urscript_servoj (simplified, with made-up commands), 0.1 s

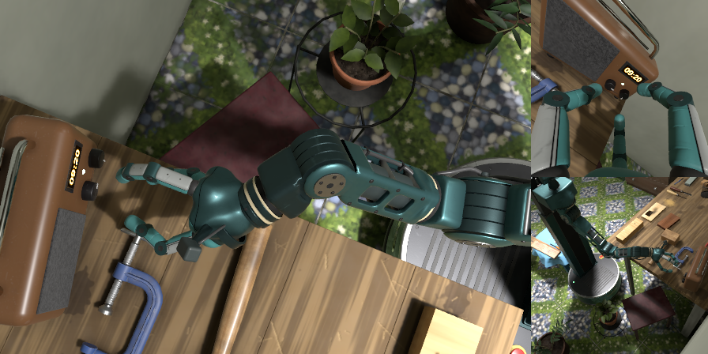R joints -12 38 87 42 -68 59, 742 201 112, 93 17 -32, 23 -96 16, 60, tips 0 -38 153, 33 19 152, -33 19 153. Torso joints 443. Camera 571 227 822, 4 -15 -99, -92 -38 2
servoj([-0.2009, 0.6612, 1.5099, 0.7311, -1.1809, 1.0278])
rq_move(152)
set_thumb([0.000, -0.038, 0.153])
set_index([0.033, 0.019, 0.152])
set_middle([-0.033, 0.019, 0.153])
set_torso([0.443])

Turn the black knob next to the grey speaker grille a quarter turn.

servoj([-0.2034, 0.6729, 1.6111, 0.6426, -1.3639, 1.0417])
rq_move(151)
set_thumb([0.000, -0.038, 0.152])
set_index([0.034, 0.019, 0.152])
